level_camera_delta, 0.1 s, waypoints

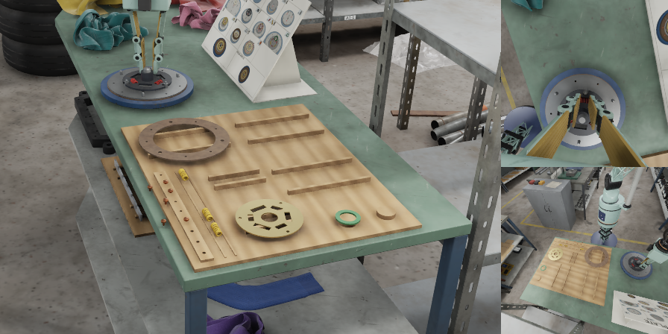R -242 856 2035, 0 100 0, 100 0 -3, 22. Base. Camera 919, 2 50 87, 100 -4 0

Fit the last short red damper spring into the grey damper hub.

R500504500500499500478 B500500500
